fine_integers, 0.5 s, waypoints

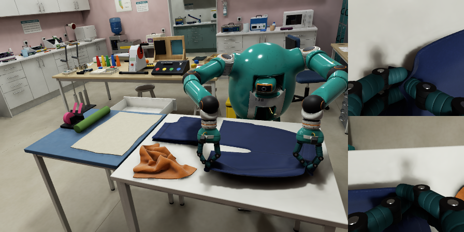R 683 -353 898, 25 -6 -97, -27 -96 -1, 0, tips 0 -1 143, 12 -3 144, -12 11 145. L 677 21 874, 25 -7 -96, -26 -96 0, 0, tips 0 6 142, 12 -7 144, -12 -7 144. Base. Camera 1475 -354 1476, -90 -13 -41, -10 99 -10
68275,-35297,89754,30654,-4221,3980,0,0,-139,14314,1151,-271,14366,-1152,1119,14455,67694,2054,87409,30498,-4090,4097,0,0,579,14168,1152,-662,14416,-1151,-686,14409,0,0,0

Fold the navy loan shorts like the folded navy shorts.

64910,-34266,95340,30457,-3724,4740,0,0,2464,12436,1151,-2114,13198,-1152,-1155,13370,66310,2226,89205,30316,-3518,4746,0,0,-1636,12739,1152,1280,13398,-1151,1266,13358,-54,16,-2
